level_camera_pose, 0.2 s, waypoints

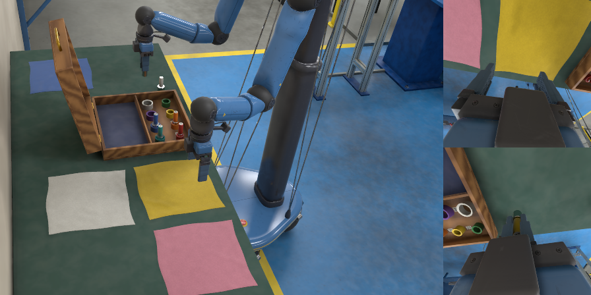R -201 1053 1738, 0 100 0, -34 0 94, 16. L 39 1031 1130, 0 100 0, -35 0 94, 94. Base. Camera 1162, 7 64 77, 99 -11 0
R450763685500600500466500594016 L510758532500600500465500594094 B500500500

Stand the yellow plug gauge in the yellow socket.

R450763683500600500466500594001
